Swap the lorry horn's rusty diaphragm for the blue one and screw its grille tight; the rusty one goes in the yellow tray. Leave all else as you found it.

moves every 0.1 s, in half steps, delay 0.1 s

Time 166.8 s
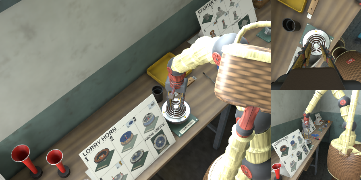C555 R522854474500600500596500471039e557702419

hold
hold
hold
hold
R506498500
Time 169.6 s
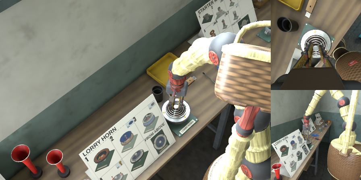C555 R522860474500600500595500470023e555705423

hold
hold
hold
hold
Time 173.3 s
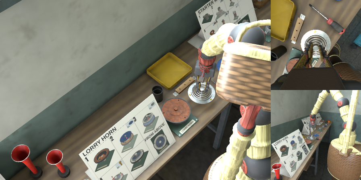C555 R558866500500600499595500470022e572712440

R502548499
R499526498
R499512498
R499502498
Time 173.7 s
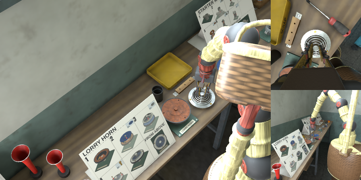C555 R558874501500600500595500470022e571716444

hold
hold
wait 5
R499506498
R501514498
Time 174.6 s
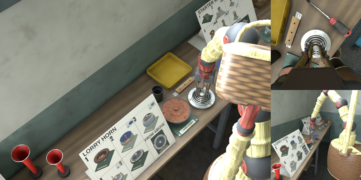C555 R557874501500600500595500470022e571717445

R501520498
R501516498
R501510498
R501500498
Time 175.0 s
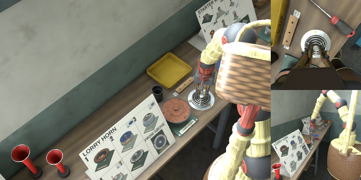C555 R558878500500600500596500470022e570719447

hold
hold
R501500498500500500515
R501500498500500500505
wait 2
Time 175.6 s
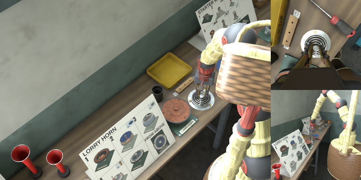C555 R558878500500600500595500470028e570720447

hold
hold
hold
hold
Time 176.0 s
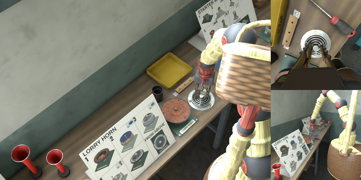C555 R558878500500600500595500470027e570720447

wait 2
R501488498500500500516
R497476497
R487456489
R473440476
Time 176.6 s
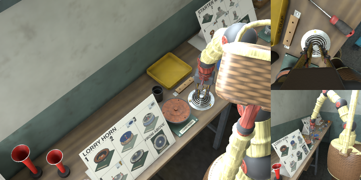C555 R557876500500600500595500470028e570718446

R450428462500500500496
R430428448
R419436437500500500500
R413448430
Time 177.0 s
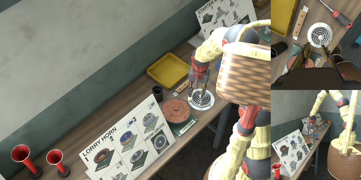C555 R545861491500600501595500470040e565707430

R412464428
R418478433
R437498449
R457512464
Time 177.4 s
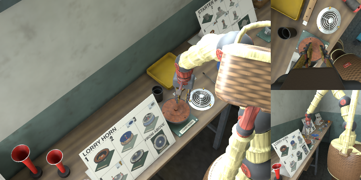C555 R528855479501600501595499470028e559703421

R480520480
R494518493
hold
R501500498
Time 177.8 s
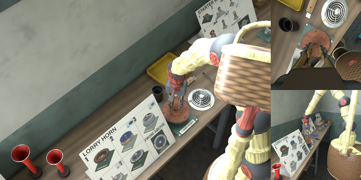C555 R522859474501600500595499470028e555705422

hold
hold
hold
hold
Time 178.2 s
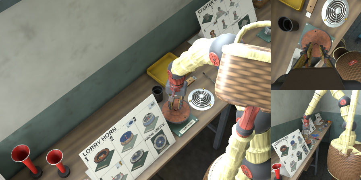C555 R522859474500600500595500470028e555705422

hold
hold
hold
R504496499
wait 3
R504500499
R504504499
R506510498
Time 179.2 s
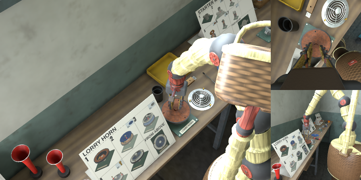C555 R522859474500600500595500470028e555705422

R506514500500498500500
R504516499
R504516499
R502512499
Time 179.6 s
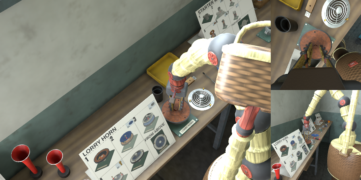C555 R523863474501600500596499471028e554707424

R502504499
hold
R504498499501500502472
R502498499
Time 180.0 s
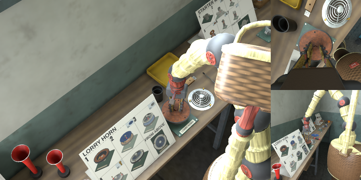C555 R523865474500600500596500471028e554708425

hold
hold
hold
hold
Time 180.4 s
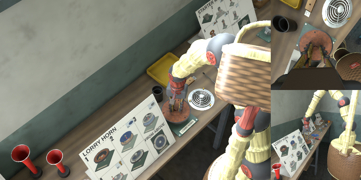C555 R523865474500600500596500471023e554708425

hold
hold
hold
hold
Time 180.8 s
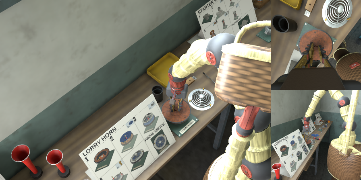C555 R523865474500600500596500471017e554708425

hold
hold
R504492499
R504488499
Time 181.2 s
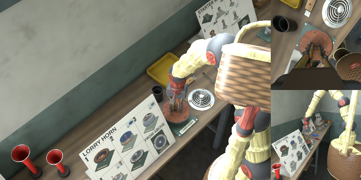C555 R523865474500600500596500471017e554708425

R501480498
R501472498
R502466499
R504466499
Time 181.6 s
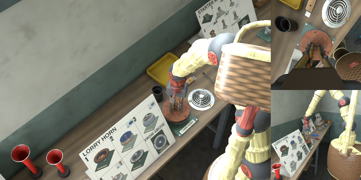C555 R522861474500600500596500471017e555705422

R504472499
R502480499
R501488498
hold
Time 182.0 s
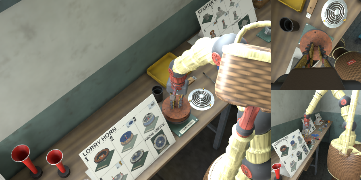C555 R523856474500600500596500471017e557703420

hold
hold
R503490512
R505482526
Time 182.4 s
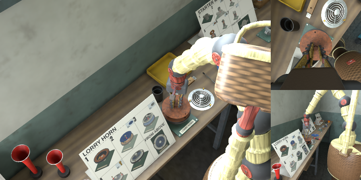C555 R523856475500600500596500471017e557703420

R503476551
R503476574
R503482595
R502490607
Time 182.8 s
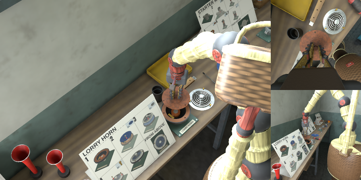C555 R523852487500600500596500471017e558705424

R502500613
R501508612
R498516608
R492522608
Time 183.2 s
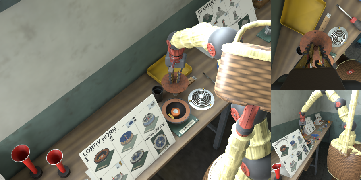C555 R523854514500600499596500471017e556717441

R489530606
R485534606
R485538597
R487540584
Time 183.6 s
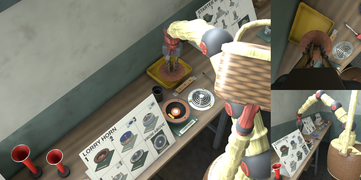C555 R520862537500600498596499471017e553734456

R490534563
R494528539
R496518518
R499510504502500499500
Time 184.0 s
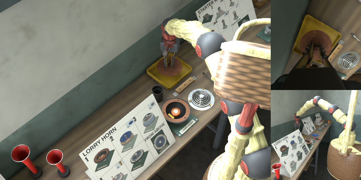C555 R518869547500600499596500471017e552745463

R502502499
hold
hold
hold
R502500499
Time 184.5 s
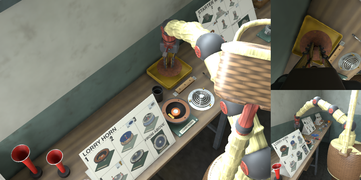C555 R518870548500600500596500471017e551746463

R502506499
R502516501
R502524501
R502528501
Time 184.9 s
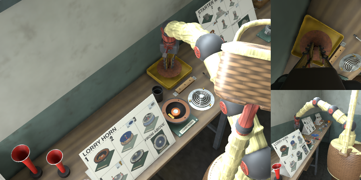C555 R518874548501600499596499471017e551749464

R502526501
R504520499
R503514497
R503504497
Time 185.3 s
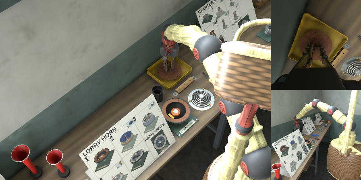C555 R518880549500600500596500471017e551752466

R501500498
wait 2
R503498497500500500515
R503498497500500500504
hold
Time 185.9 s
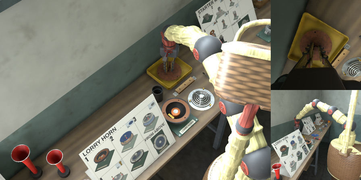C555 R518880548500600500596500471017e551753466

hold
hold
R502498499
hold
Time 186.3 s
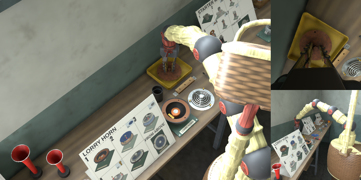C555 R518880548500600500596500471022e551753466

hold
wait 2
R502486499501500502512
R504474499
R514458498
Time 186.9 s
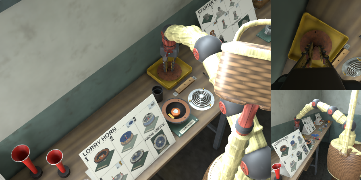C555 R518878549500600500596500471021e551751465

R529452499500498500507
R554454502500494500500
R582466503499490498500
R607480504500488500500
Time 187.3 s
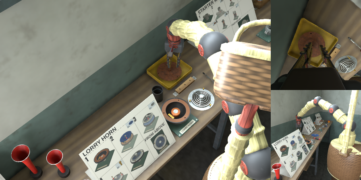C555 R529870549500600500597500475033e557744464

R621490505500486500500
R628494507500484500500
R626494506499484498500
R626496506499484498500
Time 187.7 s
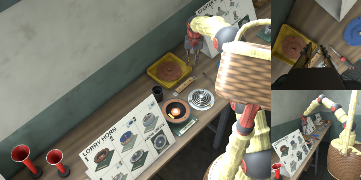C555 R552869550499600500599501485028e568740464

R626496506499486498500
R628496505499486498500
R625498504499484498500
R617500504500486500500
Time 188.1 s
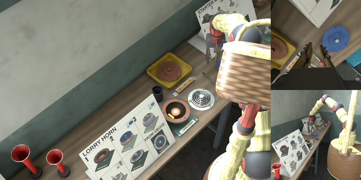C555 R583868551500600500600500498028e585738465

R604506503499488498500
R579516502501490498500
R550524501501494498500
R524522498
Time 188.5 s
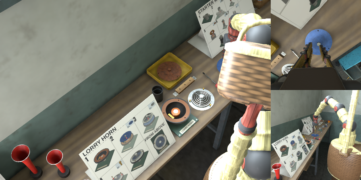C555 R600872552499600500600501505028e595741466

R508514498501498498500
R499506498
R499500496500500500500
hold
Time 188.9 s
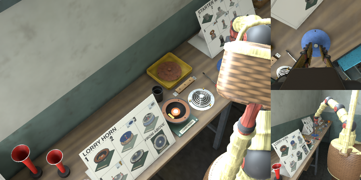C555 R602875552500600500600500506028e595743467

R499496498
hold
hold
hold
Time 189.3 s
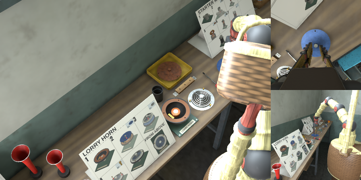C555 R602875552500600500600500506028e595743467

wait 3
R497496495
hold
R497496497
hold
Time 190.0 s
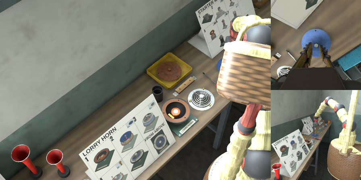C555 R601875552500600500600500506028e595743467

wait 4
R499498498
R500502500
R500510500
R500514500
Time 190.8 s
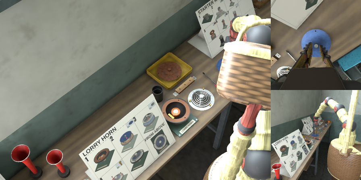C555 R601877552500600500600500506028e595744468

R502516499
R502512499
R499508498
R497504497
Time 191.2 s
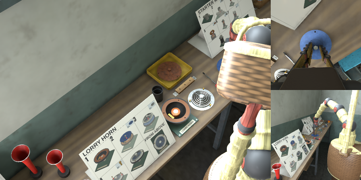C555 R602880552500600500600500506028e596746469

hold
R499498496
R499496498500500500472
hold
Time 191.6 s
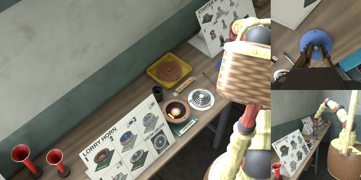C555 R601881552500600500600500506028e595747469

hold
hold
hold
hold
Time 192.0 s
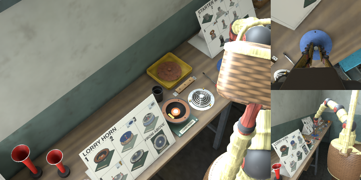C555 R602881552500600500600500506018e596747469

hold
hold
hold
hold
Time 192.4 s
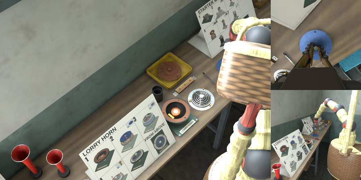C555 R601881552500600500600500506017e596747469

hold
hold
R499492498
R499488498
R499480498
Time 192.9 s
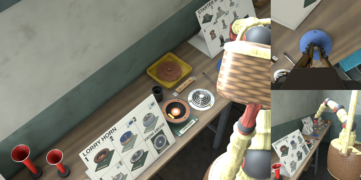C555 R602880552500600500600500506017e596747469

R499474496
R499470496
R499470498
R499474498
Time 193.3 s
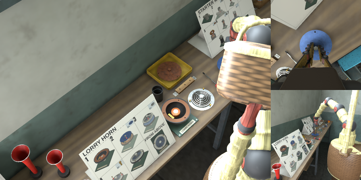C555 R602875552500600500600500506017e595743467

R499480498
hold
hold
hold
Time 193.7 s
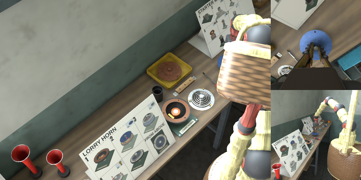C555 R602873552500600500600500506017e595742467

R491490488502502499500
R479486477
R462478460500504500500
R446474446498506501500
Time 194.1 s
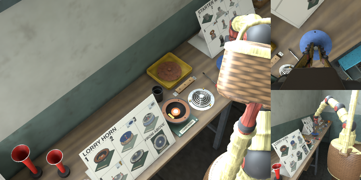C555 R599872550500600501600500504017e594740465

R434470433500508500500
R425466423500510500500
R422464419498510501500
R422464419498510501500
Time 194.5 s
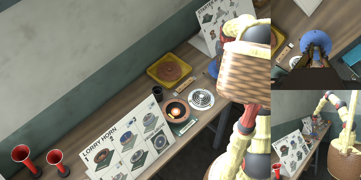C555 R582865533500600501600500497017e585725454

R423466421498510501500
R423464421498510501500
R422464419498510501500
R422466419499510502500
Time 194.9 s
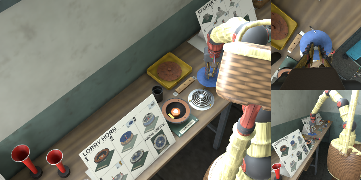C555 R565859517501600501599499489017e576715442

R423466421499510502500
R423466421496510501500
R422468419498510501500
R422474419498508501500
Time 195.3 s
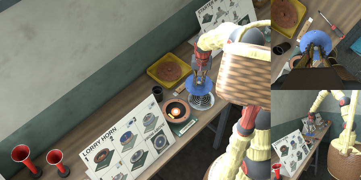C555 R548852500501600501598499482017e569707430

R422480419499508502500
R422490419499510502500
R425506423499510502500
R431522429498510501500
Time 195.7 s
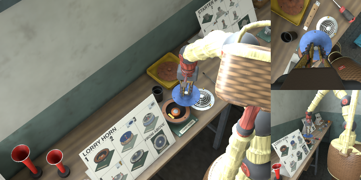C555 R531851483501600501597499475017e562703420

R446536446499508502500
R463544462499504502500
R482542478499502502500
R495532489499502502500
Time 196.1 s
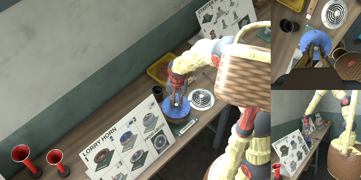C555 R522860474501600500596499471017e556707421

R499518496
R502508499
hold
hold
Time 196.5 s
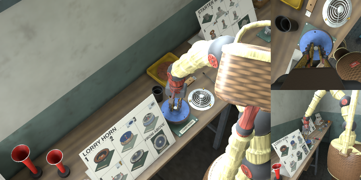C555 R522863474500600500596500470017e555708423

hold
hold
hold
R506496500
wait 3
